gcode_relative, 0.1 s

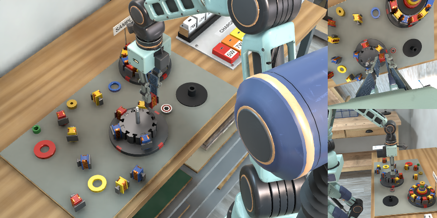R 462 -137 130, 0 0 -100, -4 -100 0, 19. Base. Camera -115 505 1106, 41 -49 -77, -77 -64 0

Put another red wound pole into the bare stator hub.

G91 G1 X-0.1 Y-0.3 Z-4.1 A0.2 B-0.3 C0.3 S0.3
